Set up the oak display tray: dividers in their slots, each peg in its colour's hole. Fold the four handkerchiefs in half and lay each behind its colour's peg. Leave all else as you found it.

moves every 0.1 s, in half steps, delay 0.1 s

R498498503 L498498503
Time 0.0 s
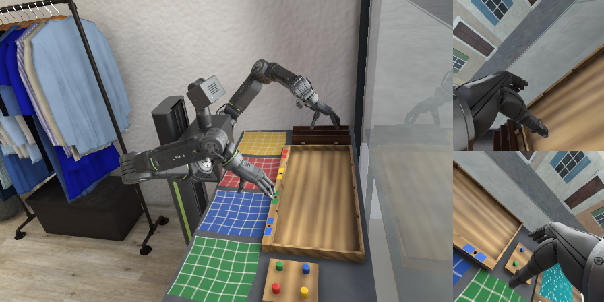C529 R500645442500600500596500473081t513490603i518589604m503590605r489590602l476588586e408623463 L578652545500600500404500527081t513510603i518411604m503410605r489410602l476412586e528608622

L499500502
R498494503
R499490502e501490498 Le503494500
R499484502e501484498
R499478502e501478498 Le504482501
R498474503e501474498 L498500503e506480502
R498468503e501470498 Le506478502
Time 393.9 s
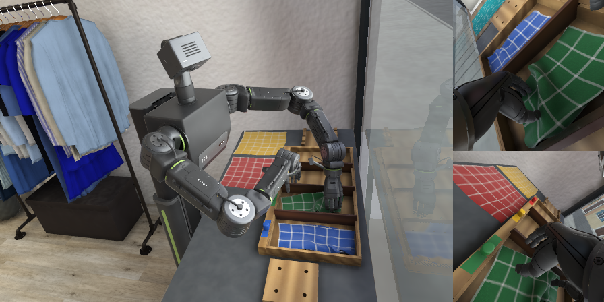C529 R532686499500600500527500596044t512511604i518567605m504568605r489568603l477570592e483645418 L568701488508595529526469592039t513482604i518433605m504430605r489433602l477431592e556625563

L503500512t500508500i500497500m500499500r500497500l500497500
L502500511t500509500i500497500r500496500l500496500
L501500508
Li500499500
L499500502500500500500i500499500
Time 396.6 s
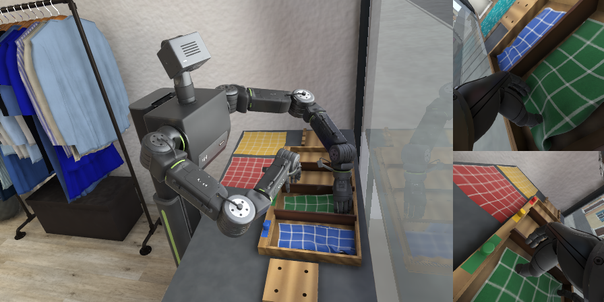C529 R532686499500600500527500596044t512511604i518567605m504568605r489568603l477570592e483644418 L574702480507597524526475593050t513492604i517429605m504430605r489429602l477427592e557627556

L502492497m499498500
L502482501i501500500
L500472503496500502500m500499500
L498466503492500501500m500501500
L495460504488500503500i500501500
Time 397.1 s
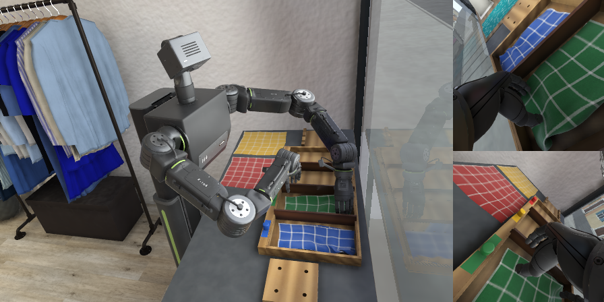C529 R532686499500600500527500596044t512511604i518567605m504568605r489568603l477570592e483644418 L574699480506597523526477594051t513492604i518428605m503428605r489429602l477427592e557626557

L492458504485500504500m500501500
L492458504482500504500
L490460503482500504500
L490464503484500506500
L490468503486500505500
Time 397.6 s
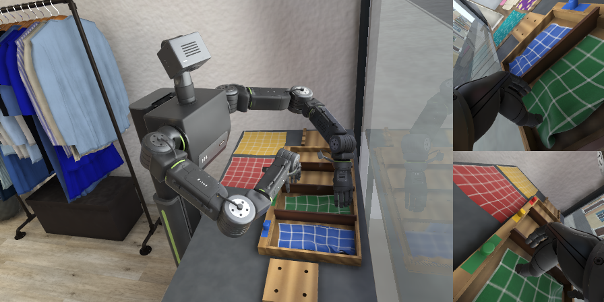C529 R532686499500600500527500596044t512511604i518567605m504568605r489568603l477570592e483644418 L573691480504599512527488596050t513492604i518429605m503429605r489429602l477427592e556625564

L492478501490500503500
hold
hold
hold
hold
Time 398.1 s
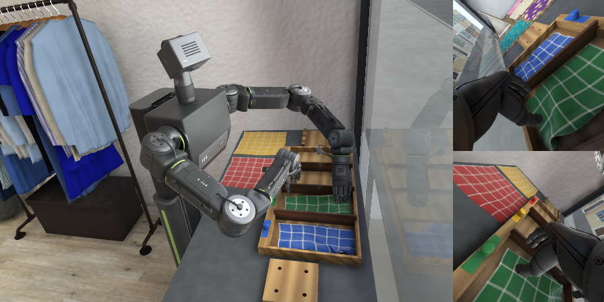C529 R532686499500600500527500596044t512511604i518567605m504568605r489568603l477570592e483644418 L573688480502600506527493596050t513492604i518429605m503429605r489429602l477427592e556624567

L498508496499500502500t500497500i500502500m500501500r500502500l500502500
L499516492497500500500t500492500i500504500m500502500r500504500l500504500
L501526486494500501500t500497500m500504500
L502530484492500501500t500496500m500502500r500505500l500504500
L502536484492500501500t500499500i500502500m500502500r500502500l500501500
L501540486492500501500t499500500i500501500r500503500l500503500
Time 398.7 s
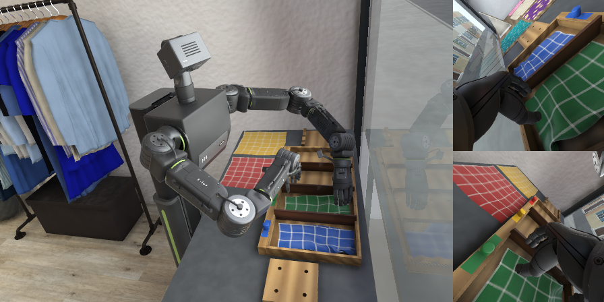C529 R532686499500600500527500596044t512511604i518567605m504568605r489568603l477570592e483644418 L573692478501600503527497596041t513486604i518433605m503432605r489434602l477432592e555628565

L502540487t500495500i500503500m500502500e497524480
L501540488494500501500t500499500i500502500m500502500l500501500e497522480
L500536493t500498500
L499532494t500501500i500501500m500502500
L498522496t500501500m500502500
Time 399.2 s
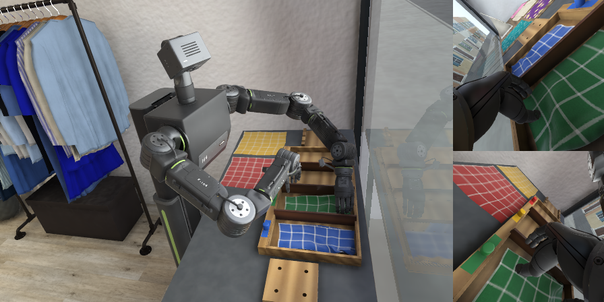C529 R532686499500600500527500596044t512511604i518567605m504568605r489568603l477570592e483644418 L574701476500600500527501596036t513484605i518436605m503434605r489436602l477434592e554633561

L497516498
L498510499
L498506499
L498504499
hold
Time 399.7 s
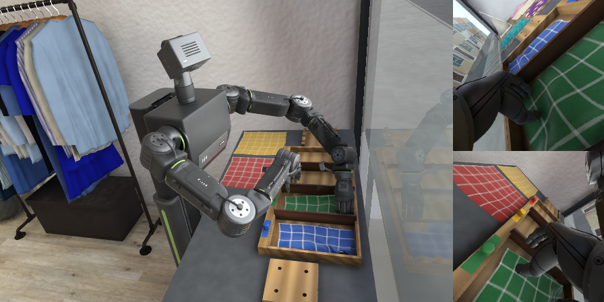C529 R532686499500600500527500596044t512511604i518567605m504568605r489568603l477570592e483644418 L574703475500600499527501596036t513485605i518436605m503436605r489436602l477434592e554634561

hold
hold
Lt499500500
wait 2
L496502502t499495500i500505500m500505500r500505500l500504500
L498502503
L499502504i500505500m500505500r500505500l500504500
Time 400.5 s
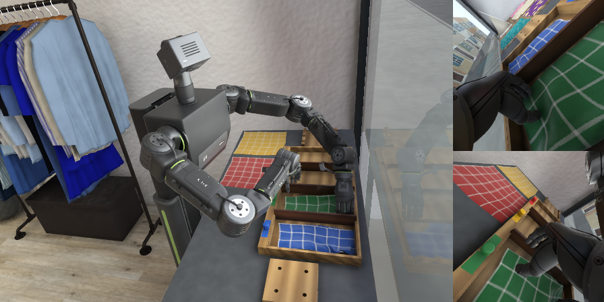C529 R532686499500600500527500596044t512511604i518567605m504568605r489568603l477570592e483645418 L574704476500600500527500596031t513483605i518440605m503440605r489440602l477437592e554634561

L499502504t500495500i500505500m500505500r500505500l500504500
L499502504i500505500m500505500r500505500l500504500
Lt500495500i500505500m500505500r500505500l500505500
L496502505t500495500i500505500m500505500r500505500l500505500
L498502506t500495500i500505500m500505500r500505500l500506500
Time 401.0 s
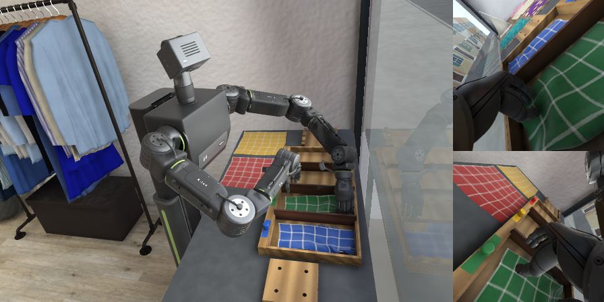C529 R532686499500600500527500596044t512511604i518567605m504568605r489568603l477570592e483645418 L574703476500600499527501596019t513479605i518447605m503447605r489447602l476443592e554634561

Lt500494500i500505500m500506500r500506500l500506500
L498502506t500494500i500506500m500506500r500506500l500506500
Lt500493500i500506500m500506500r500506500l501506500
L498504506t500493500i500506500m500506500r500506500l501506500
L499504504t500492499i500507499m500506499r500506500l500506500
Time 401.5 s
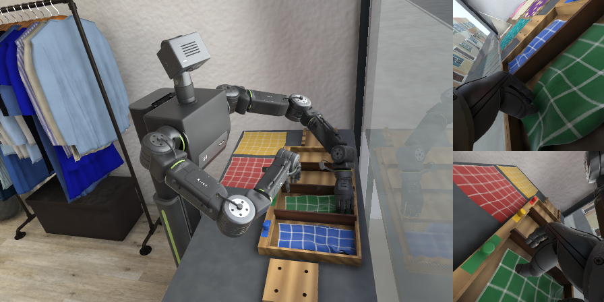C529 R532686499500600500527500596044t512511604i518567605m504568605r489568603l477570592e483645418 L574703477500600499527501596005t513473605i518455606m503455606r489456603l477453592e554634562

L499504504t500491499i500507498m500507499r500506500l500506500
L499504504t500494499i500502499m500503499l500505499
Lt501490497i499504499m501504498
Lt501486496i499506498m501505498
hold
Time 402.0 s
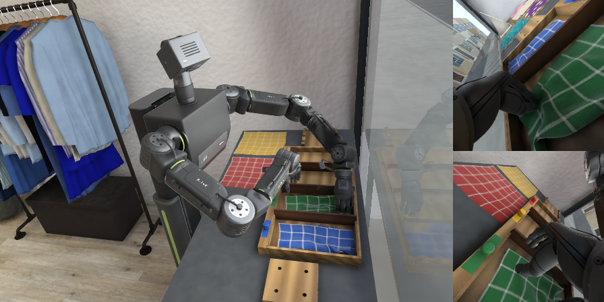C529 R532686499500600500527500596044t512511604i518567605m504568605r489568603l477570592e483645418 L575703478500600499527501596000t512470605i518459605m503457606r489462603l477460591e554634563

Lt501487496
L499502502
Lt501486495m501506497
hold
hold
L497500500t501486496
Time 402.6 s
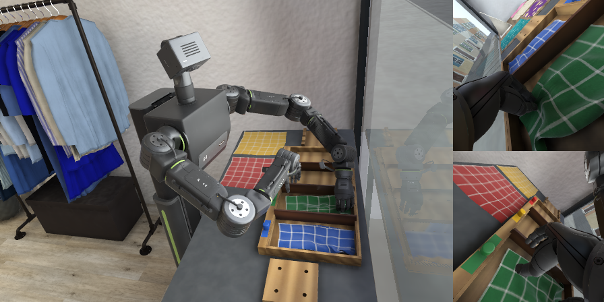C529 R532686499500600500527500596044t512511604i518567605m504568605r489568603l477570592e483645418 L575703478500600499527501596000t513470605i518459605m503458606r489462603l477460591e554634563

hold
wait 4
L498496503499500502500
L496490505496500502500
L498484506493500503500
L497480508492500501500
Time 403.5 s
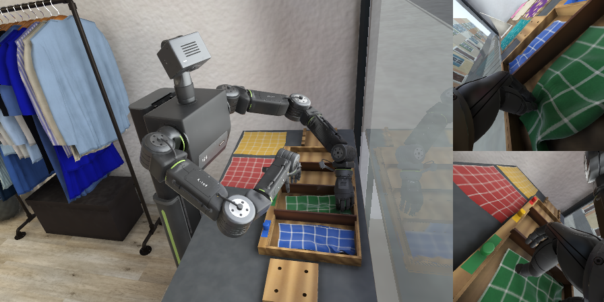C529 R532686499500600500527500596044t512511604i518567605m504568605r489568603l477570592e483645418 L575702479499600497527503596000t513470606i518459605m503457606r489462603l477460591e554634564

L497476508489500502500
L495474506489500502500
L497474508489500502500
L497474508490500503500
L495478506490500503500
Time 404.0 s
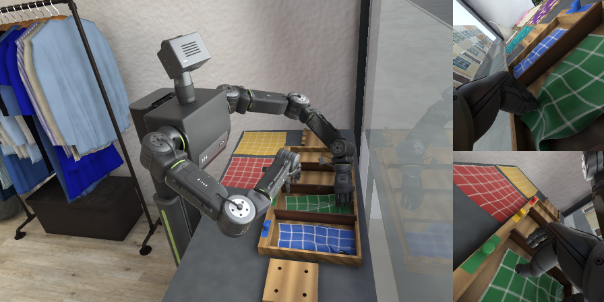C529 R532686499500600500527500596044t512511604i518567605m504568605r489568603l477570592e483645418 L574698480498600491527509596000t513470606i518459605m503458606r489462603l477460591e553633569

L496482505492500504500
L496488502
L497492500497500500500
L497496500
hold
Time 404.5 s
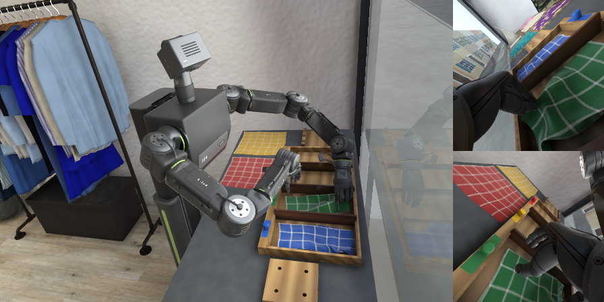C529 R532686499500600500527500596044t512511604i518567605m504568605r489568603l477570592e483645418 L574695480496599487527514595000t513470606i518459605m503458606r489462603l477460591e552633571

hold
L498494503496500502500t501485495i499507497
L497490508490500503500t501481493i499509496m500507497
L496486512486500505500i499510496
L495484514482500504500t502481493
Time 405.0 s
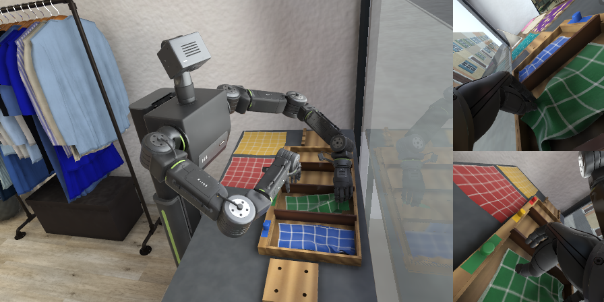C529 R532686499500600500527500596044t512511604i518567605m504568605r489568603l477570592e483645418 L574694481495598483527518595000t513468605i518459605m503459606r489462603l477460591e551634573

L494482515481500506500
L494482518479500505500t502481493m501505498
L495482521478500506500
L494482523476500505500i497510496
L495480524475500507500m501505497e483508530
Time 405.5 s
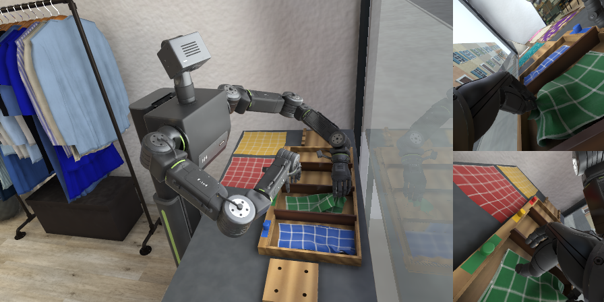C529 R532686499500600500527500596044t512511604i518567605m504568605r489568603l477570592e483645418 L573691485491595469526532591000t513468605i518459605m503461606r489462603l477460591e548636579

L495482524478500506500i498511495
L497482525478500506500
L495486524478500506500t503481493
L495486524481500506500
L494488523482500504500
